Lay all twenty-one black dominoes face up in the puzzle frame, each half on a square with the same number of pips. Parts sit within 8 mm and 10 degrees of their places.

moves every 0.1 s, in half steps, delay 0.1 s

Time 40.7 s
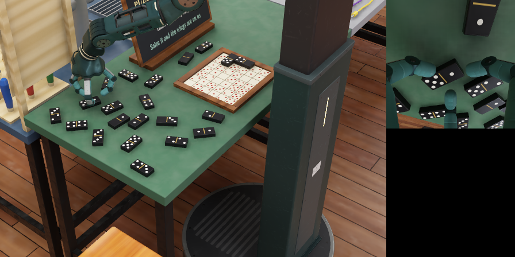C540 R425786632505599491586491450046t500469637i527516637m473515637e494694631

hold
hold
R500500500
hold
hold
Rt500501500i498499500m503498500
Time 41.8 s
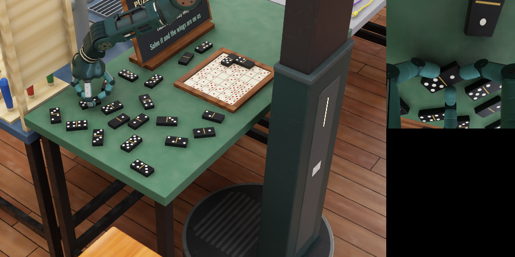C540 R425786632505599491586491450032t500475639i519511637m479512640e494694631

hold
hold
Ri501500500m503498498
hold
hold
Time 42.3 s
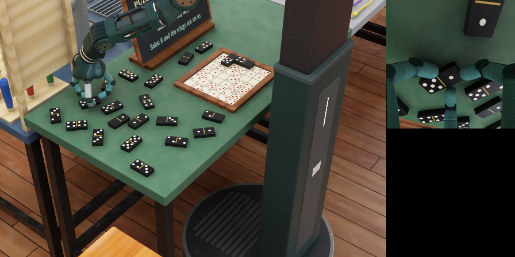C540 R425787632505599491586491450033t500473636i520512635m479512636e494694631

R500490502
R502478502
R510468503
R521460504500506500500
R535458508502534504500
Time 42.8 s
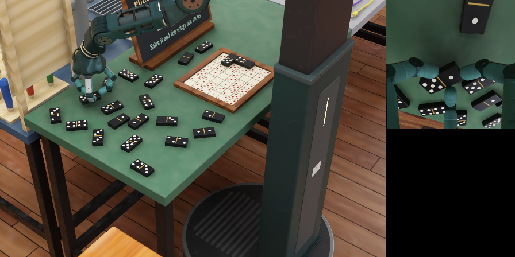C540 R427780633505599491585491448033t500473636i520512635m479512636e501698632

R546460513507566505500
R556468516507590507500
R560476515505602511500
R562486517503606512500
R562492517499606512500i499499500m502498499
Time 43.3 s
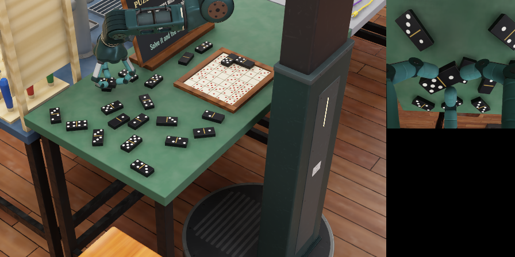C540 R442772637490599497522499403033t500473636i520512635m479512636e516704630

R565496519494606515500
R565498519492606517500
R567502519488606517500
R569504518484604520500
R570506518480602520500m502497499
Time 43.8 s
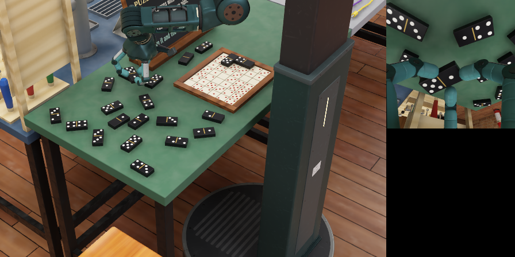C540 R459772642473596504433485427032t500473636i519511635m479512636e528706632

R569506518476602521500m502497499
R567504519474602519500m502497499
R566502517474602517500m502497499
R562500515473600513500m502497499
R560498515471600507500m502497498
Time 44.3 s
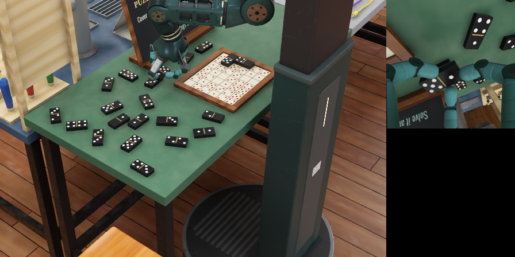C540 R476773647465593512408463516032t500473636i519511635m480512637e545707633

R558498516472602501500m502497498
R558498516473602497500m502497498
R564500517475602491500m501497499
R571506520478602484500m501497499
R577518525479602478500m501497499
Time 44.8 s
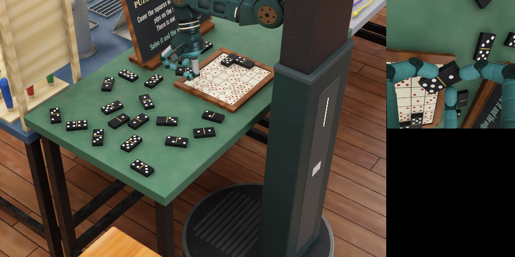C540 R494773652485598515462480591032t500473636i519511635m480512637e552705626

R580530527481596476500m501497499
R559532520488568479500m501497499
R532530513494538487500m501497498
R513518507499516492500m501497498
Rm501497499
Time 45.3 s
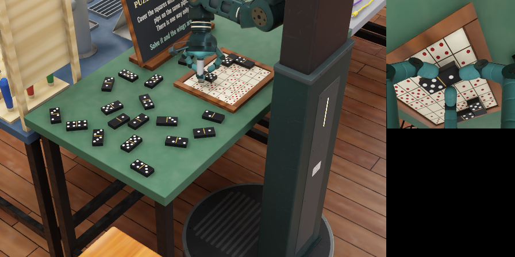C540 R507780656507600507514492599032t500473636i519511635m480512636e550706622

Rm501497499
Rm501497499
Rt500504499i499499500m503496499
Rm503496499
Rt500503499m503496499
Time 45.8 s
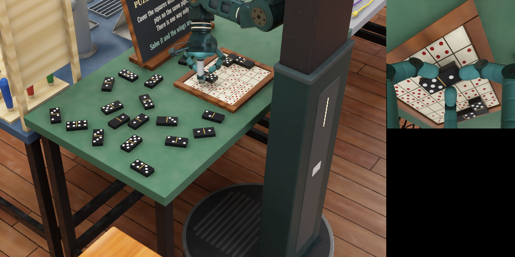C540 R507780656507599508513491599032t500473637i519511636m479512637e550705622

R502502500503500506500m503496498
R504506500503500508500m503496497
R504512500503500506500m503496497
R502514500m503496497
R500516500m503496498
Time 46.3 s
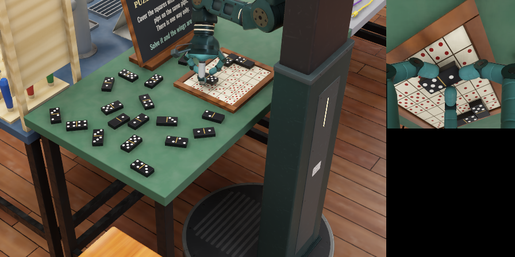C540 R508782656503600510514490599032t500473637i519511636m479512637e551705620

R498514502m503496498
R498510502m503496498
R500506500m503496498
Rm503496498
Rm503496498
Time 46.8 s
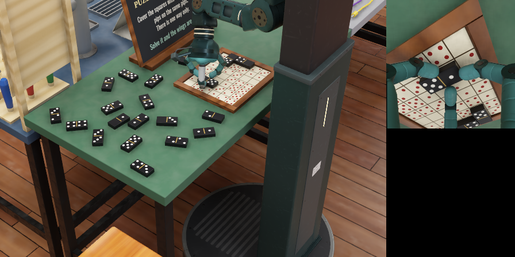C540 R508785656503599510514490599032t500473637i519511636m479512637e550705621

Rm503496498
Ri499499499m503496498
Rt500502499i499499499m502497498
Rt500501500i500499500m501499500
Rt500499500i501500500m499500500
Rt500498500i501501500m499501500
Rt500497500i502501500m498501500
Rt500495500i506504501m494503500
Ri507504500m494503499
Rt500499499
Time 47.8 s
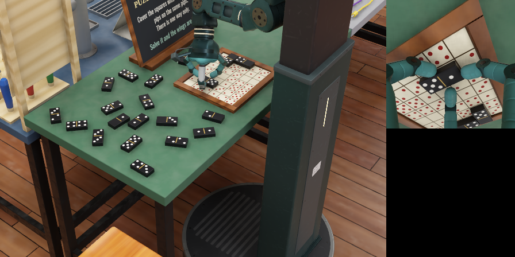C540 R508785656503599510514490599043t500468637i524514636m475515637e550705621

Ri503502500
R500492500
R500482500
R500474500
R496466498498500498500
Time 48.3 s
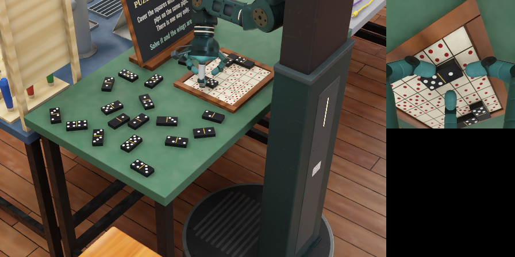C540 R508781656503599510514490599046t500469636i527516636m473516636e551705620

R479446496500506500500
R461426494502512504500
R444410486503516508500
R431402482502516514500
R425396476502514518500
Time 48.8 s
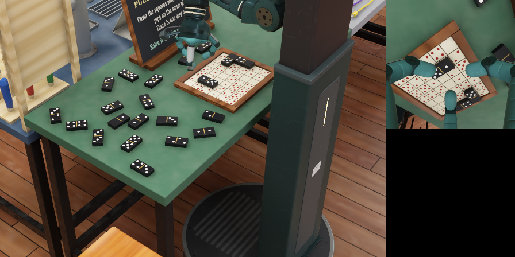C540 R496761654498599511524490596046t500469636i527516636m473516636e553705623

R426396472500512520500
R424400466500508520500
R421406463500502520500
R411418460498496516500
R401434457497490512500
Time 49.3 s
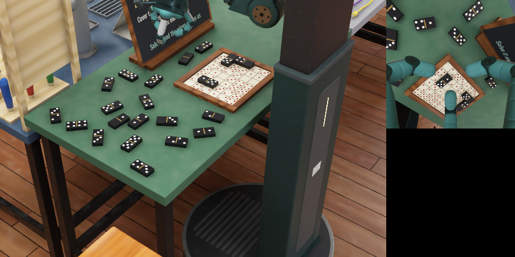C540 R475735644482598512530494595046t500469636i527516636m473516636e545707631

R390452454499486508500
R384468455498484504500
R378480455498482498500
R378486455498480496500
R378490453496482496500
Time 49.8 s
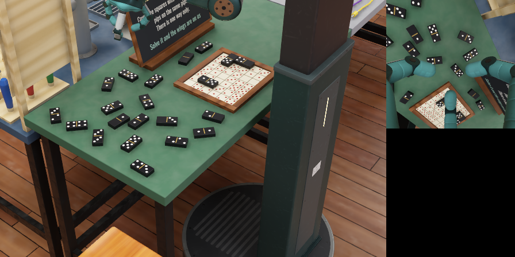C540 R444727631480598508516495599046t500469636i527516636m473516636e515703637

R378492451496484496500
R380494451496486496500
R382496451495488494500
R390496454495490494500
R401496459495490493500
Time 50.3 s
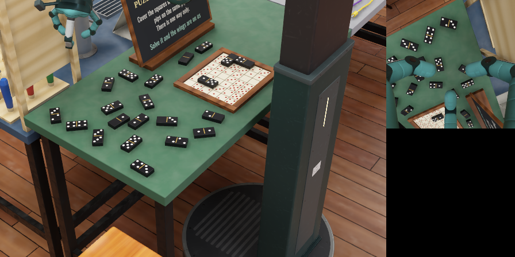C540 R413725617485599503504498600046t500469636i527516636m473516636e485687633

R422498469495490494500
R443498480496494496500
R469500491498496498500
hold
hold
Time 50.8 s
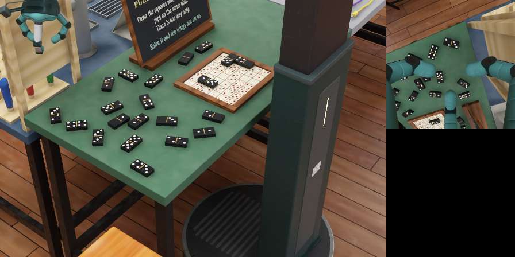C540 R400724612490599500498500600046t500469636i527516636m473516636e471673631

hold
hold
hold
R500502500
R500508500e498506500
R500516500e498516500
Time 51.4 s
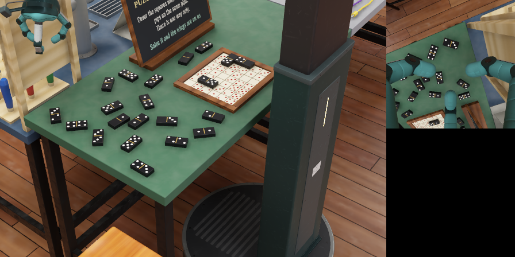C540 R400725612489599500498500600046t500469636i527516636m473516636e472674632

R500526500e498528500
R500538500e500536500
R500548500e500540500
R500550500e500540500
R500544500e500540500
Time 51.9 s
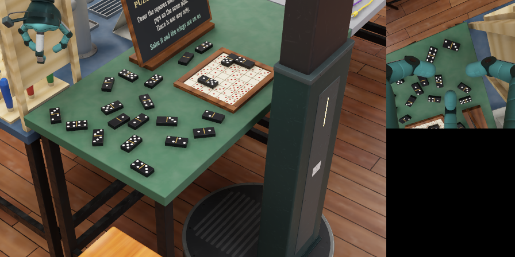C540 R400735612489599500498500600046t500469636i527516636m473516636e472683632

R500538500e500540500
R500538500e500540500
R500538500e500540500
R500540500e500540500
R500538502e500540500
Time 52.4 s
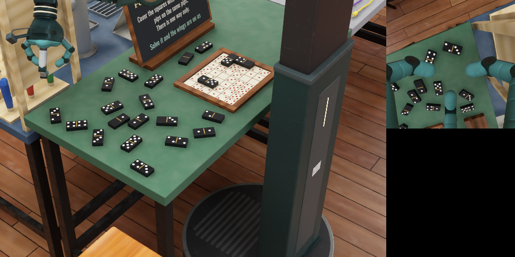C540 R400746612489599500498500600046t500469636i527516636m473516636e472694632

R500540502e500540500
R500538500e500540500
R500540500e500540500
R500538500e500540500
R500538500e500540500
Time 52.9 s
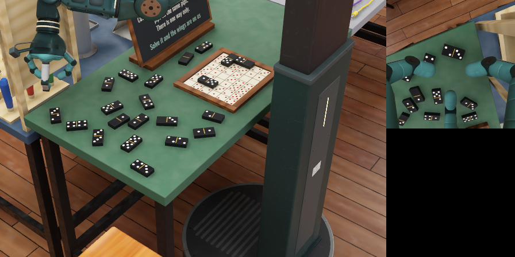C540 R400756612489599500498500600046t500469636i527516636m473516636e472705632

R500538500e500540500
R500540500e500540500
R500540500e500540500
R500540500e500540500
R500540500e500540500
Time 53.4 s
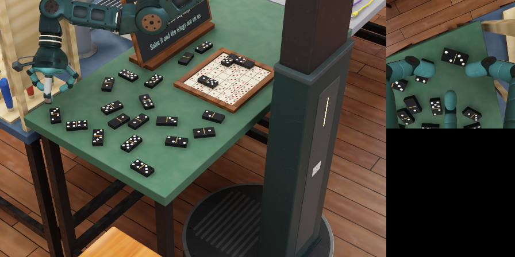C540 R400767612489599500498500600046t500469636i527516636m473516636e472716632

R500536500e500540500
R500526500e498538500
R500514500e498524500
hold
hold
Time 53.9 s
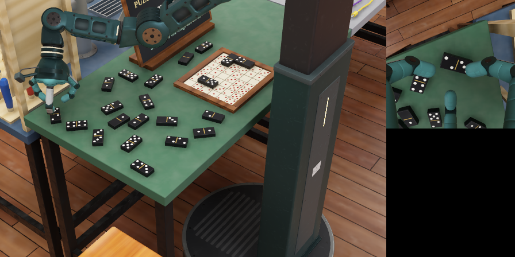C540 R400774612489599500498500600046t500469636i527516636m473516636e471723632

hold
hold
R500526500
R498550500500502498500
R496556500
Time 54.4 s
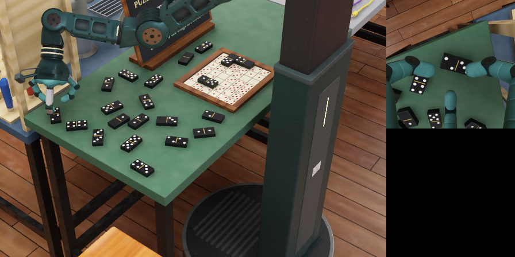C540 R400778612490599500498500600046t500469636i527516636m473516636e471723632

R494548501
R498534500
R498516500
hold
R500500500
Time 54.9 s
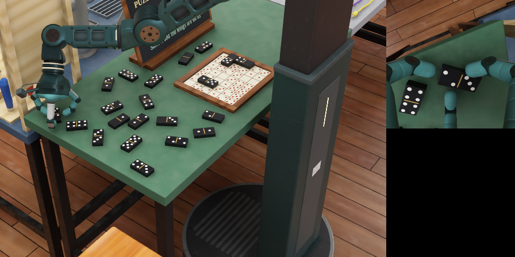C540 R399787612490600500499500600046t500469636i527516636m473516636e470721632

hold
hold
Rt500501500i498499500m502499500
Rt500507500i493496500m507496500
Rt500510500i490494500m510494500
Rt500512500i490494500m510494500
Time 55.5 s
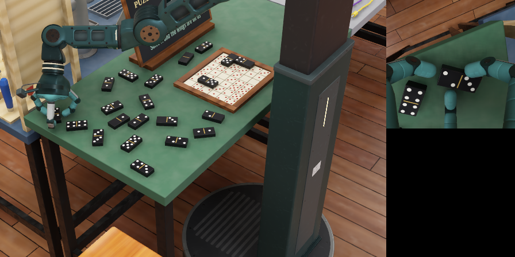C540 R399787612490599500499500600038t500473636i523513636m476514637e470721632

Rt500509501i500500499m502499500
Rt500497499i497498497m503498497
Rt500495498i496498496m504498496
R500494502t500495499
R500482502
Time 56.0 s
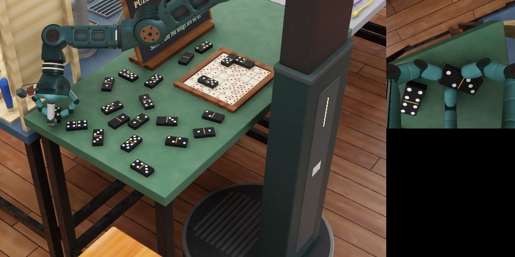C540 R399787612490600500499500600034t500476636i522513637m478513637e470722632

R500468500
R500460500
R500458500
R500462500
R500478500
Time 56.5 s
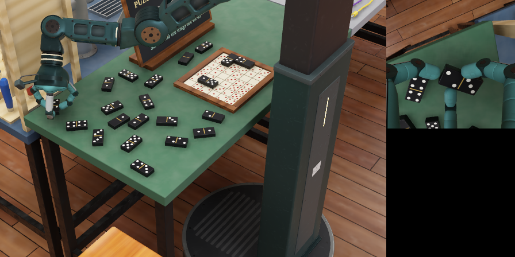C540 R399778612490599500499500600034t500475636i522513637m478513637e471722632

R500492500
hold
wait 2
R500498500
R500490500e500490500
R500476500e500476500
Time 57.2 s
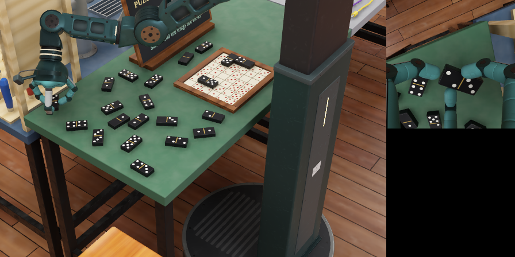C540 R399776612490600500499500600034t500475636i522513637m478513637e470721632

R500462500e500464500
R502450500e500460500
R502446500e500458500
R500454500e500458500
R500460500e500458500
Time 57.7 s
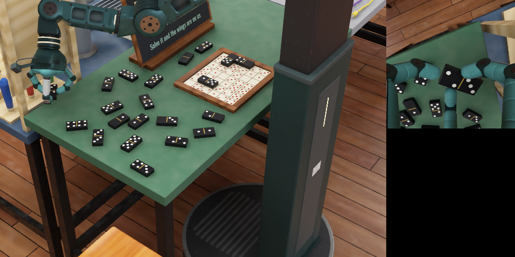C540 R399764612490599500499500600034t500475636i522513637m478513637e470711632

R500462500e500458500
R500458500e500458500
R500458500e500458500
R500458500e500458500
R500458500e500458500
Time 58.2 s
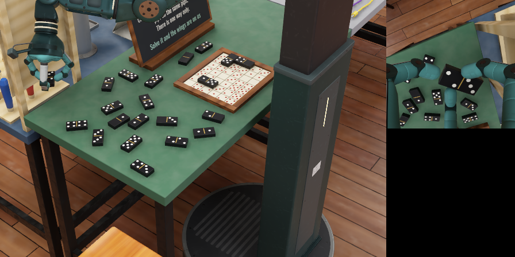C540 R399753612490599500499500600034t500475636i522513637m478513637e470699632

R500458500e500460500
R500462500e500462500
R502472500e502462500
Re502474500
R500498500
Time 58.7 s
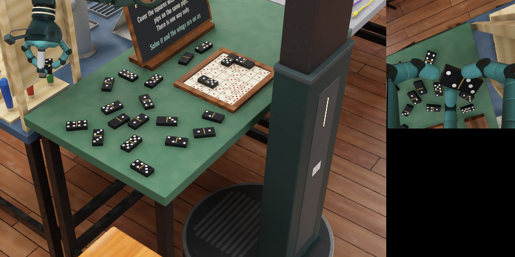C540 R399743612490600500499500600034t500475636i522513637m478513637e471690632

hold
hold
hold
hold
R521498512498508500500
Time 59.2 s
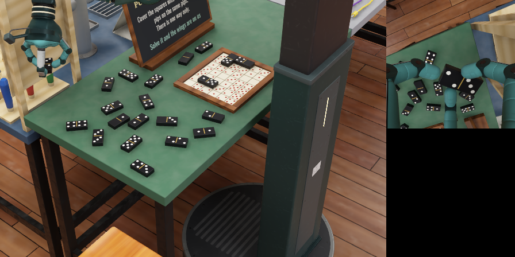C540 R399744612490600500499500600034t500475636i522513637m478513637e470690632

R543500525498518500500
R571504538496528500500
R590502546494536501500
R605502555494542501500
R613502560492546501500
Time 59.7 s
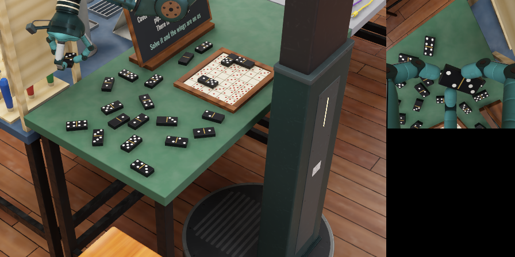C540 R418744623488599498526505597034t500475636i522513637m478513637e491709637

R620502561492548499500
R622502561492550497500
R622502561492550497500
R622504561492550497500
R620506561494548497500
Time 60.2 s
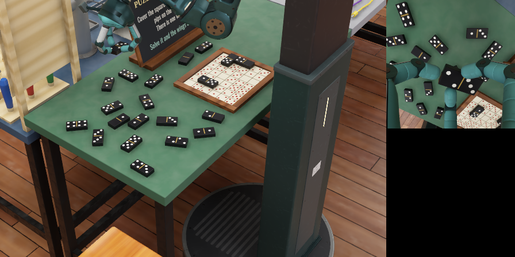C540 R450744639487599495565512575034t500475636i522513637m478513637e523722638

R620510561493548495500
R620512561491548495500
R622512561491548495500
R622512561493548493500
R621514559493548493500
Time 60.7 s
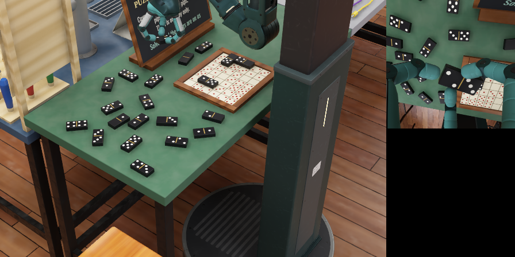C540 R482747656488599492591514538034t500475636i522513637m478513637e547724626

R621512555495550493500
R618510549497550492500
R618512543499550490500
R617514539501550490500
R614520533503550490500
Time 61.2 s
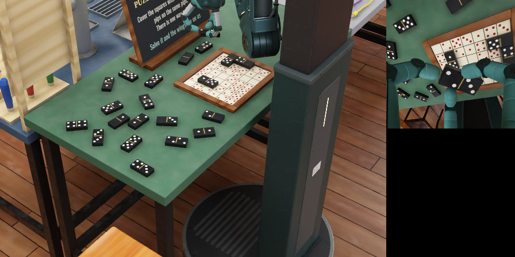C540 R513749668489599494599510493034t500475636i522513637m478513637e541721611

R616528527505550489500
R615546519507552489500
R612564513511554491500
R599586505513554490500
R580604495513554490500
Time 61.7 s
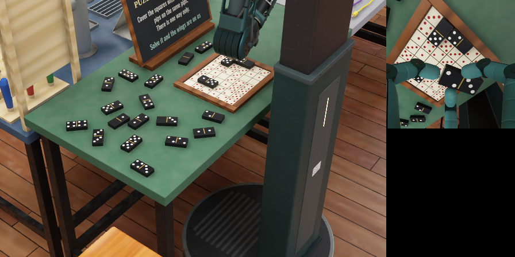C540 R542763674495600506585508448034t500475636i522513637m478513637e521719610

R555596488511544491500
R529566487509528493500
R511536493506514495500
R504514498
hold
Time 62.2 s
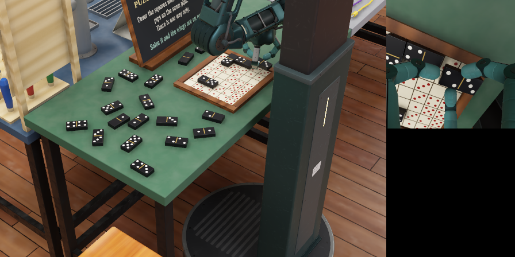C540 R550778672500599513571509430034t500475636i522513637m478513637e511716611

hold
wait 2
R498506500500498498500
R496512500498496498500
R496516500
R498516502
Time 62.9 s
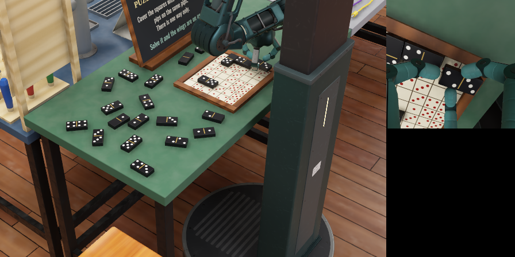C540 R550780672501599512572507431034t500475636i522513637m478513637e512716610

R498512502
R496506502
R496506502
R498508502
R502508502500498500500
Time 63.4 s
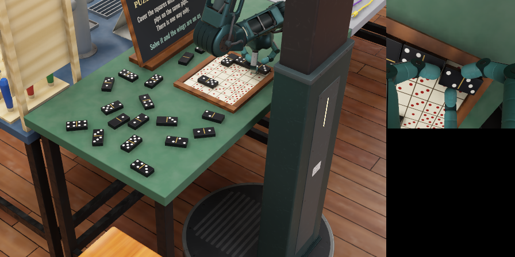C540 R549783673501599512572507431034t500475636i522513637m478513637e513716609

R502506504502496500500
hold
hold
hold
hold
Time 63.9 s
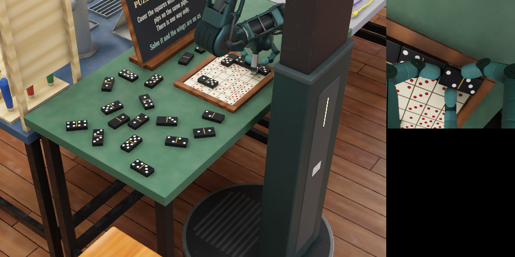C540 R549784673501599512573508432034t500475636i522513637m478513637e514717610

hold
R502498500
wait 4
Rt500499500i497498498m503498498
Rt500497500i500500499m500500499
Rt500494500i504502499m496502499
